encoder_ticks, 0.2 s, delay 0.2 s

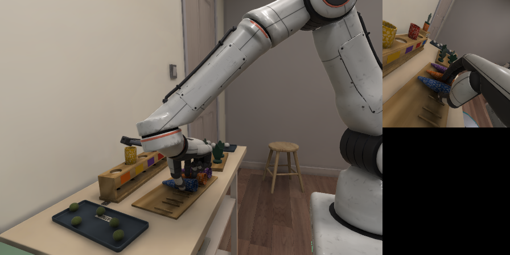R joints -30 21 111 -80 98 115, 540 46 810, 12 -30 -94, 2 -95 31, 40, tips 22 37 176, 34 98 178, 9 98 177, -14 57 93, -30 55 83. Torso joints 356. Base. Camera 227 621 1103, 44 -88 -19, -90 -44 -4
1703,2287,3316,1140,3160,3351,40,22,37,176,34,98,178,9,98,177,-14,57,93,-30,55,83,356,0,0,2048

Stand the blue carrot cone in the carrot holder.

1705,2297,3323,1144,3142,3370,45,21,34,177,34,99,178,9,99,178,-14,58,94,-30,55,85,356,0,0,2048
